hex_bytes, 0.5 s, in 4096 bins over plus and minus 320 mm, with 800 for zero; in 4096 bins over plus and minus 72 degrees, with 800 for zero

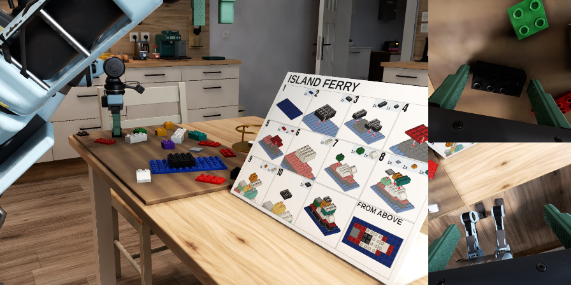R -5 -29 665, 0 100 0, 35 0 -94, 110. L -329 306 1387, 0 100 -1, 19 -1 -98, 76. Base. Camera 341, 0 25 97, 100 0 0

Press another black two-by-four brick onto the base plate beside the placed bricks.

8008008008008008000008017FD805800800800813800800800
